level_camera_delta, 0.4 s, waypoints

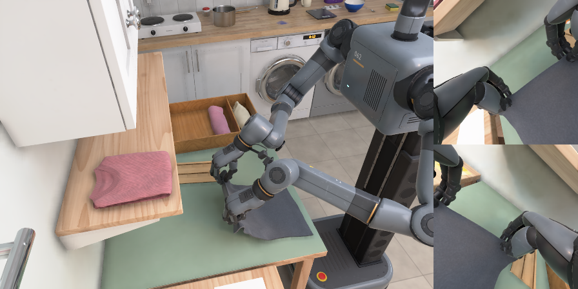R -9 761 723, -5 100 -4, -98 -6 -17, 0, tips 18 42 122, 25 59 125, 6 57 123, -14 43 56. L 26 759 562, -6 100 3, 98 6 18, 1, tips 17 -40 122, 24 -58 125, 6 -57 124, -14 -42 56. Base. Camera 1699, -3 64 77, 100 5 0

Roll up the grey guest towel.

R505456502500500501500t501513495i499491497m500493497r500500500 L505457501500500502499t501487495i499510496m500507497r500500500 B500500500
